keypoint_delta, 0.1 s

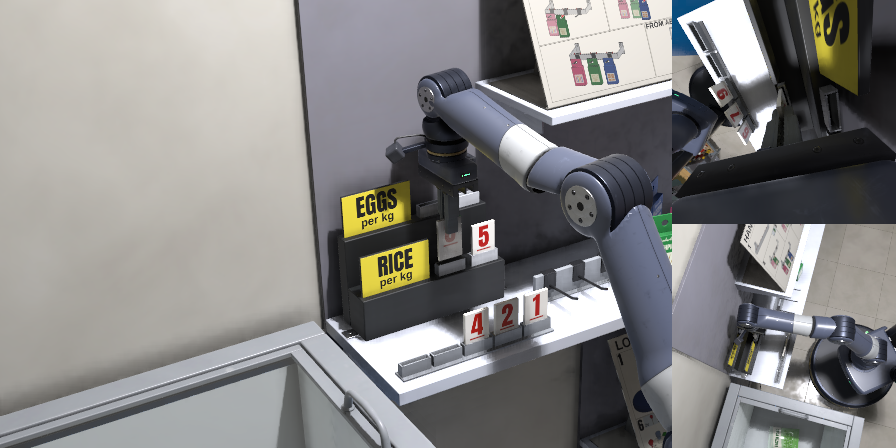R 134 751 1561, 1 100 -1, -43 1 90, 5. Base. Camera 914, -3 43 90, 100 7 0

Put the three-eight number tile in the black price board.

R499500503498500504502500495 B500500500
